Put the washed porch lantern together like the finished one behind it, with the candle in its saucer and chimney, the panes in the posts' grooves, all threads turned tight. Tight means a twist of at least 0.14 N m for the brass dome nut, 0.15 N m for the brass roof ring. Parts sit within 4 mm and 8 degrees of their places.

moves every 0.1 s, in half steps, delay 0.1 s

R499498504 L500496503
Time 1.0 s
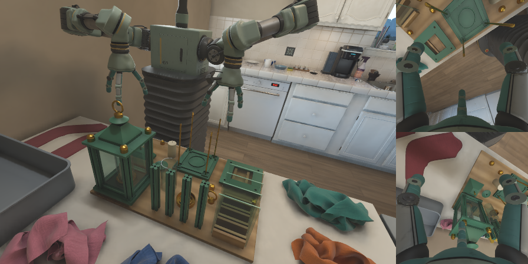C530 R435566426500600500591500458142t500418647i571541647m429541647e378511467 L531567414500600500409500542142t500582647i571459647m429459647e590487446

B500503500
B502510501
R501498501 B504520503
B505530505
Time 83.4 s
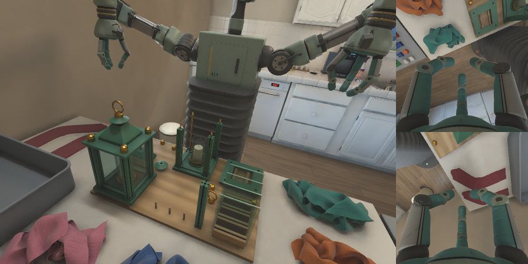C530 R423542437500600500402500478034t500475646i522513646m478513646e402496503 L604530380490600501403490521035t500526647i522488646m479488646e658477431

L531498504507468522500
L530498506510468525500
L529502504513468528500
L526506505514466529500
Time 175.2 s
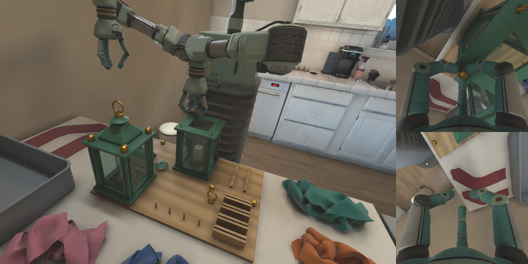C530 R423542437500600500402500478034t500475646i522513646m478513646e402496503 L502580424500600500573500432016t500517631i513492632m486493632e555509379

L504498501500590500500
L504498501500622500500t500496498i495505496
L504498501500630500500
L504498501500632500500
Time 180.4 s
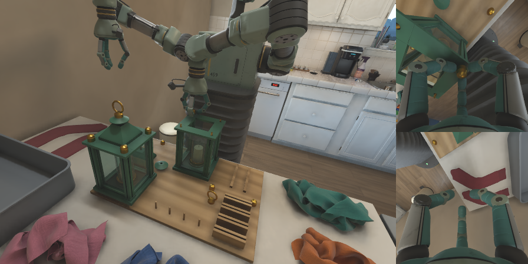C530 R423542437500600500402500478034t500475646i522513646m478513646e402496503 L502580424500600500414500550025t500521633i517490632m482490633e554494385

L503498500500374500500
L503498500500374500500
L503498500500374500500
L503498503500374500500
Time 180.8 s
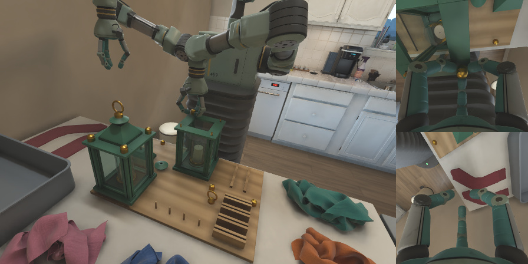C530 R423542437500600500402500478034t500475646i522513646m478513646e402496503 L502580424500600500403500474025t500521633i517490632m482490633e554497383

L503498503499374501500
L503498503499374501500
L503496503500374500500
L503496500500374500500
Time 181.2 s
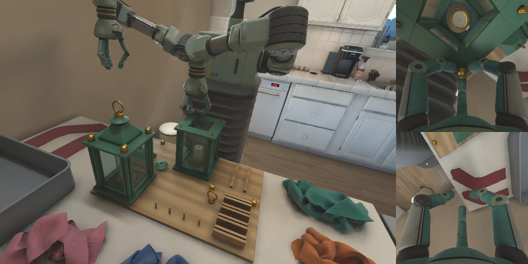C530 R423542437500600500402500478034t500475646i522513646m478513646e402496503 L502580424500600500450500413025t500521633i517490632m482490633e555501382

L503498500500372500500
L501498501500374500500e500518494
L503498503500374500500
L503498503500374500500t500495500i497502500m504502500
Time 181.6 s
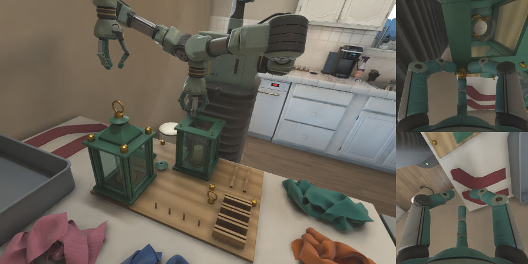C530 R423542437500600500402500478034t500475646i522513646m478513646e402496503 L502580424500600500517500402025t500521633i517490632m482490633e555504381

L503498503500374500500i496502500
L503498500499380501500t500495500i496502500m505503500
L503498500500418500500t500501500i496502501m502501500
L503498503500466500500t500500499i499500500m501501499
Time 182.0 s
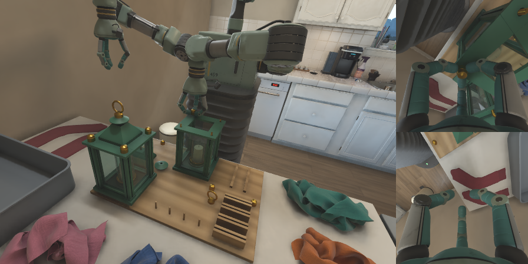C530 R423542437500600500402500478034t500475646i522513646m478513646e402496503 L502580424500600500581500441017t500517633i515492633m486491633e555508380

L503498503500534500500t500497498i496502497m504503497
L504498501500588500500t500494497i493504495m507505495
L503498500500622500500t500494496i492505494m509505494
L503496500500632500500i493505495
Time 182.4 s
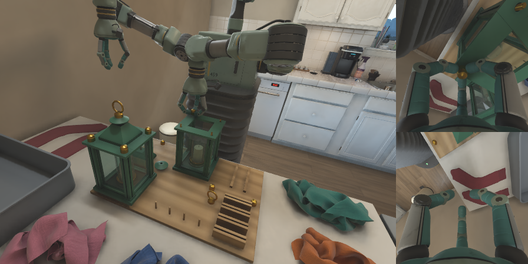C530 R423542437500600500402500478034t500475646i522513646m478513646e402496503 L502580424500600500564500423016t500516632i513492632m486492633e555508380

L501496501499634501500t500495497
L501496501500634500500
L501496501500634500500
L501496501500634500500
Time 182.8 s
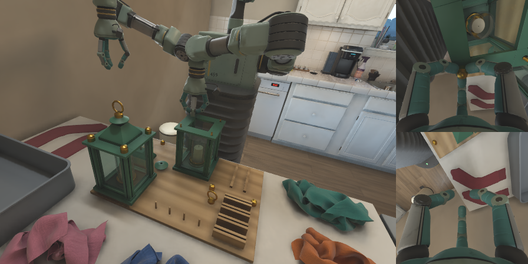C530 R423542437500600500402500478034t500475646i522513646m478513646e402496503 L502580424500600500476500403015t500516632i513492632m486492632e555502382

L501496501500634500500
L503496503500634500500
L503496503500634500500
L503496503501634501500
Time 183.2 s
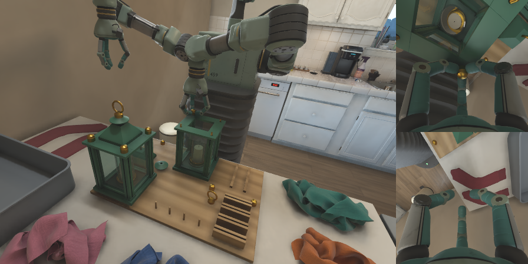C530 R423542437500600500402500478034t500475646i522513646m478513646e402496503 L502580424500600500417500444015t500516632i513492632m487492632e554499383

L503496503500634500500
L503496503500634500500
L502496504500634500500
L503496503500634500500
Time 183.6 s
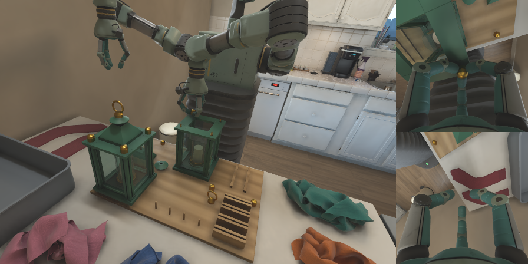C530 R423542437500600500402500478034t500475646i522513646m478513646e402496503 L502580423500600500406500534015t500516632i513492632m487492632e554495384

L503496503500634500500
L504496504500634500500
L504496504500634500500
L504496504500634500500
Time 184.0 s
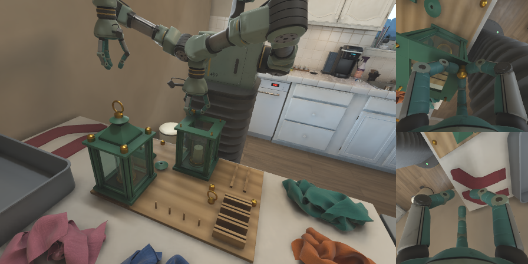C530 R423542437500600500402500478034t500475646i522513646m478513646e402496503 L502580423500600500453500588015t500516632i513492632m487492632e554494385

L504496504500634500500
L504496504500634500500
L504496504500634500500i493504496m508503495
L504496501500634500500
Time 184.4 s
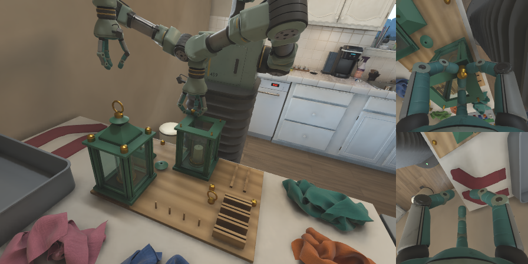C530 R423542437500600500402500478034t500475646i522513646m478513646e402496503 L502580424500600500544500590015t500516632i513492632m487492633e553491386

L504496501500634500500
L504498501500634500500
L504498501500634500500
L504496501500626500500
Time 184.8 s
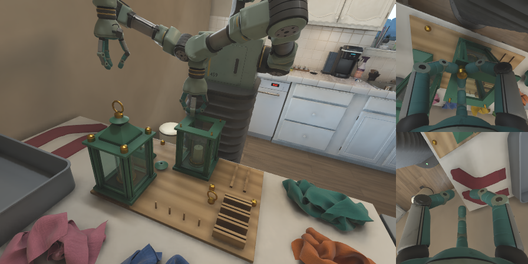C530 R423542437500600500402500478034t500475646i522513646m478513646e402496503 L502580424500600500593500537015t500516632i513492632m487491633e553490387

L504496501500586500500
L504496501500542500500
hold
hold
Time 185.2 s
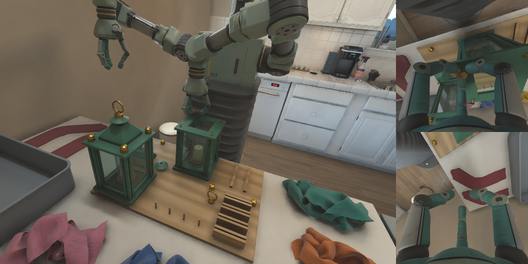C530 R423542437500600500402500478034t500475646i522513646m478513646e402496503 L502580424500600500599500489015t500516632i513492632m487491633e553490387

hold
L503496503500504500500t500496498i495503497m507503496
L503496503500508500500t500499499i498501499m502501499
L503496503500504500500t500501500i501500500m499500500
L504498501499488501500t500502500i502499500m498499500
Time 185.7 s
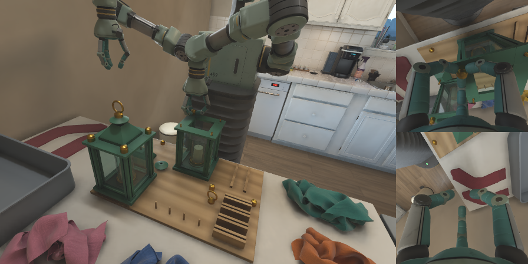C530 R423542437500600500402500478034t500475646i522513646m478513646e402496503 L502580424500600501599500487016t500516632i513492633m486491633e553490387

L503498500499448501500t500503500i503499500m498498500e497498503
L503498500500406500500t500503500i503499500m498498500
L501498501500378500500
L503498503500370500500i501499500
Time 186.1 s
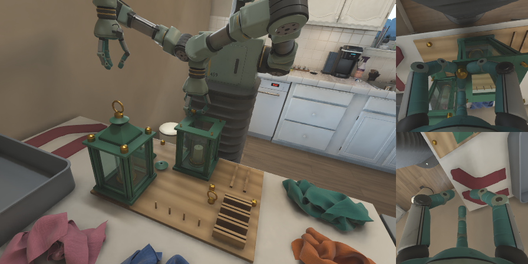C530 R423542437500600500402500478034t500475646i522513646m478513646e402496503 L502580424500600500599500514022t500519633i516491633m484489633e553489388

L503498503500368500500m499500500
L504496501500366500500m499501499
L503496500500366500500
L503498500500366500500
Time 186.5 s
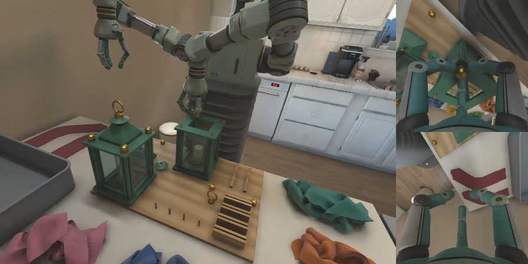C530 R423542437500600500402500478034t500475646i522513646m478513646e402496503 L502580424500600500557500582024t500520633i517490633m483489633e553491387

L503498503500366500500
L503498503499366501500
L503498503499366501500
L503498503500366500500
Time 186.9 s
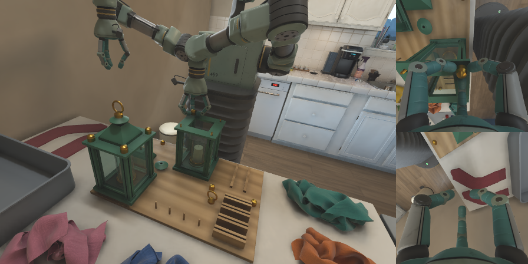C530 R423542437500600500402500478034t500475646i522513646m478513646e402496503 L502580424500600500467500594024t500520633i517490633m482490632e554493385

L501498501500368500500e500510494
L503496500500368500500
L503496500499366501500
L503498503500366500500
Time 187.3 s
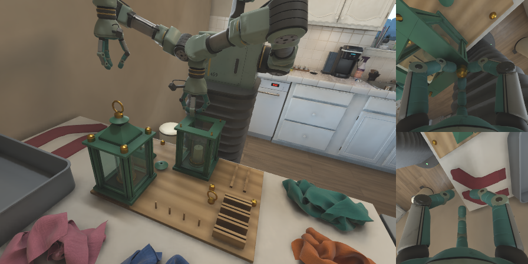C530 R423542437500600500402500478034t500475646i522513646m478513646e402496503 L502580424500600500413500549024t500520633i517490633m482490632e554494385

L503498503500366500500
L503498503500366500500
L503498500500366500500
L504498501500366500500
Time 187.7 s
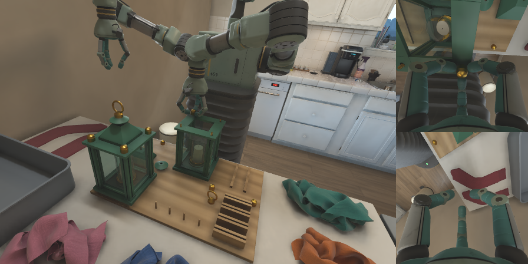C530 R423542437500600500402500478034t500475646i522513646m478513646e402496503 L502580424500600500409500458024t500520633i517490633m482490632e554498383

L503498500500366500500
L503498503500368500500
L501498501500368500500e498516496
L503498503500366500500
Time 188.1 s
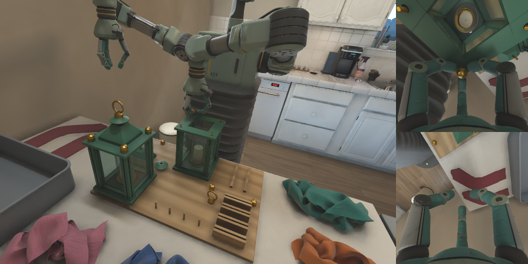C530 R423542437500600500402500478034t500475646i522513646m478513646e402496503 L502580424500600500461500408024t500520633i517490633m482490632e555501382

L503496503500366500500
L503496503500366500500t500496500i496503500m503502500
L504498501500366500500t500495500m504502500
L503498500500374500500t500495500i495503500m504502500
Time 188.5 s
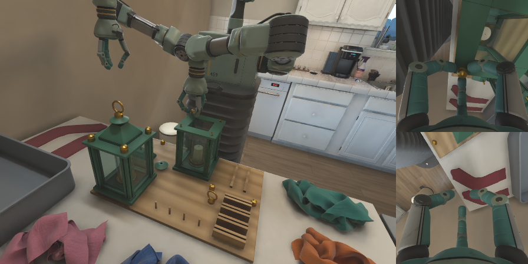C530 R423542437500600500402500478034t500475646i522513646m478513646e402496503 L502580424500600500551500414021t500518633i516491633m483491632e555506380

L501498501500414500500t500501500i495503500m504502500
L501498501500466500500t500499499i497501498m502502499
L503498503500534500500t500497497i494503495m504504496
L504498501500588500500t500493496i492504493m507506494
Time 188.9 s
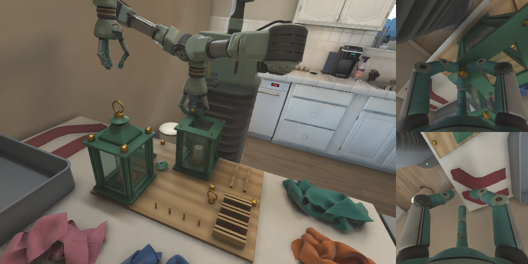C530 R423542437500600500402500478034t500475646i522513646m478513646e402496503 L502580424500600500585500447017t500518633i514493634m486491633e555508379

L504496501500622500500
L503496500499632501500m507504495
L503496500499634501500t500495497
L501496501500634500500
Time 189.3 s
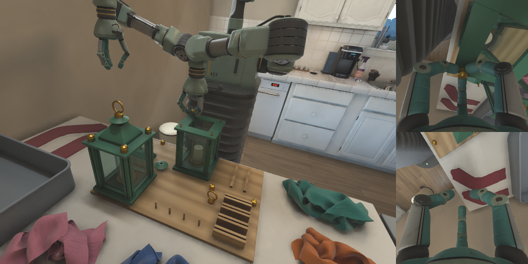C530 R423542437500600500402500478034t500475646i522513646m478513646e402496503 L502580424500600500536500407015t500516632i512492632m486492632e555505380

L501496501500634500500
L501496501500634500500
L501496501500634500500
L501496501500634500500
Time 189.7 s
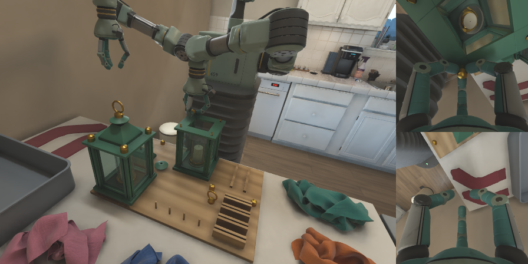C530 R423542437500600500402500478034t500475646i522513646m478513646e402496503 L502580424500600500455500411015t500516632i512492632m486492632e555500382

L503496503500634500500
L502496504500634500500
L502496504500634500500
L502496504500634500500
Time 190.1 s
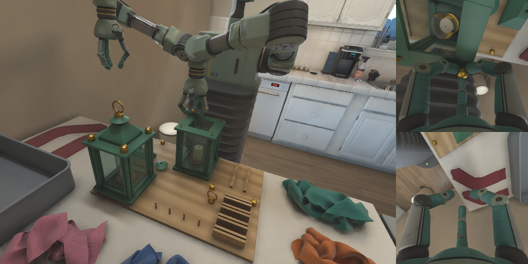C530 R423542437500600500402500478034t500475646i522513646m478513646e402496503 L502580423500600500403500474015t500516632i513492632m486492632e554497383

L503496503501634501500
L503496503501634501500i494506495
L503496503500634500500
L504496504500634500500
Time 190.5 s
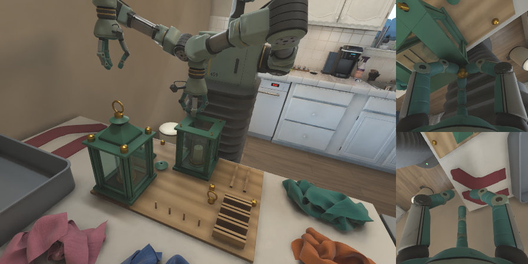C530 R423542437500600500402500478034t500475646i522513646m478513646e402496503 L502580423500600500422500563015t500516632i513492632m486492632e554494385

L504496504500634500500
L504496504500634500500
L504496504500634500500
L504496504500634500500
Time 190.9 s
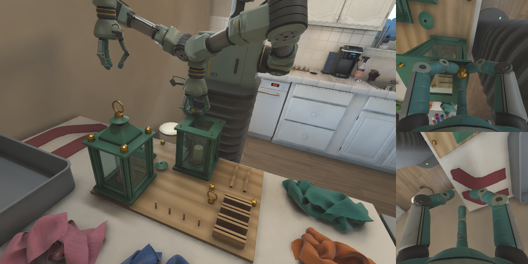C530 R423542437500600500402500478034t500475646i522513646m478513646e402496503 L502580423500600500495500600015t500516632i513493632m486492632e553492386

L504496504500634500500
L504496504500634500500
L506496503500634500500
L506496503500634500500
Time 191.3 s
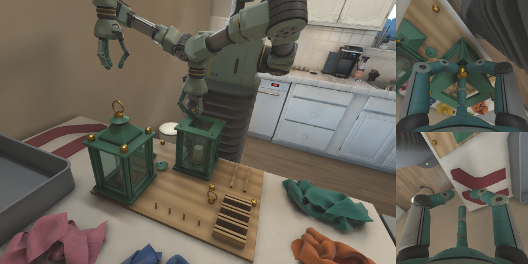C530 R423542437500600500402500478034t500475646i522513646m478513646e402496503 L502580424500600500563500578015t500516632i513493632m486492632e553491387

L504496501500634500500
L504496501500626500500
L504496501500586500500
L504496501500542500500
